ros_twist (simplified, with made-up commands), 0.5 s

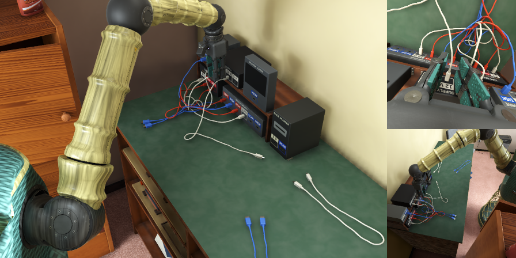R 836 -517 1001, 4 -6 -100, 83 56 0, 26. Base. Camera -583 -614 1862, 78 11 -62, 11 -99 -3

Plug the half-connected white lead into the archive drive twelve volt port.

twist: {linear: {x: -0.124, y: 0.018, z: 0.015}, angular: {x: -0.01, y: -0.02, z: -0.43}}
gripper: {position: 0.063}
cmd_vel: {linear: {x: 0.000, y: 0.000}, angular: {z: 0.000}}
